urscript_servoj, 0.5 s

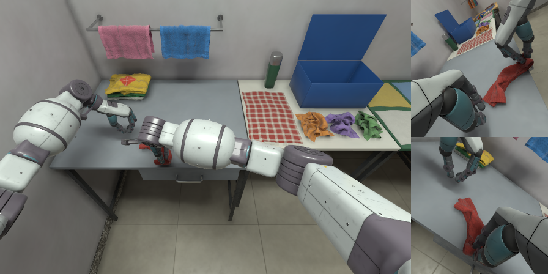R joints 60 9 -80 88 28 -84 73, 611 185 842, -18 -2 -98, 98 4 -18, 0, tips 21 45 154, 30 64 155, 6 63 154. L joints 47 38 -29 66 78 -75 -63, 749 366 873, 0 1 -100, -42 91 1, 4, tips 21 -46 153, 30 -70 154, 6 -70 154. Torso joints 565. Base. Head 0 49. Camera 111 0 1542, 66 0 -75, 0 -100 0
servoj([1.0546, 0.1637, -1.3878, 1.5300, 0.4820, -1.4622, 1.2778]) # right
rq_move(255) # right
set_thumb([0.021, 0.045, 0.154]) # right
set_index([0.030, 0.064, 0.155]) # right
set_middle([0.006, 0.063, 0.154]) # right
servoj([0.8244, 0.6609, -0.4976, 1.1458, 1.3653, -1.3150, -1.1068]) # left
rq_move(245) # left
set_thumb([0.021, -0.046, 0.153]) # left
set_index([0.030, -0.070, 0.154]) # left
set_middle([0.006, -0.070, 0.154]) # left
set_torso([0.565])
set_base([0.000, 0.000, 0.0000])
set_head([-0.0012, 0.8488])

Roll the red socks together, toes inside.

servoj([1.0995, 0.0902, -1.3069, 1.2998, 0.7825, -1.4986, 1.0651]) # right
set_thumb([0.023, 0.064, 0.148]) # right
set_index([0.029, 0.051, 0.150]) # right
set_middle([0.006, 0.058, 0.152]) # right
servoj([0.8249, 0.6615, -0.4970, 1.1473, 1.3657, -1.3154, -1.1060]) # left
set_thumb([0.022, -0.045, 0.153]) # left
set_index([0.030, -0.071, 0.154]) # left
